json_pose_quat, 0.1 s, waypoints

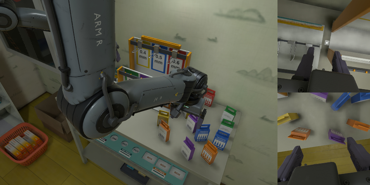R 373 -226 192, 13 3 -99, 26 -97 0, 94. L 435 295 222, 39 8 -92, 24 -97 1, 40. Base. Camera -98 -459 753, 52 55 -65, 72 -69 -1
{"right": {"position": [0.373, -0.226, 0.192], "rotation": [0.009, -0.989, -0.129, -0.067], "gripper": 0.094}, "left": {"position": [0.435, 0.295, 0.222], "rotation": [0.018, -0.972, -0.119, -0.202], "gripper": 0.040}, "base": [0.000, 0.000, 0.000]}

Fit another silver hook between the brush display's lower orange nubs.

{"right": {"position": [0.374, -0.226, 0.191]}, "left": {"position": [0.432, 0.308, 0.192], "rotation": [0.025, -0.974, -0.121, -0.188]}}
